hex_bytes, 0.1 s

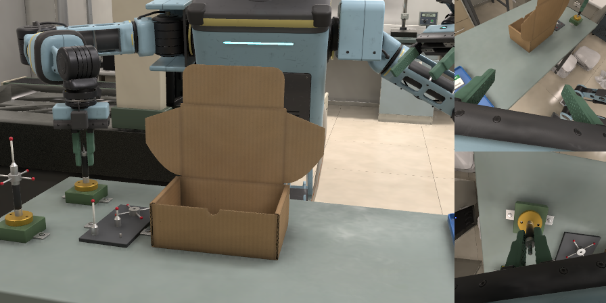R -305 361 1170, 0 100 0, 99 0 11, 13. L 389 164 1166, -70 63 -34, -36 10 93, 110. Base. Camera 452, 0 28 96, 100 -1 0

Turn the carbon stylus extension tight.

8008008008007FF832FFF800800800800800800000800800800
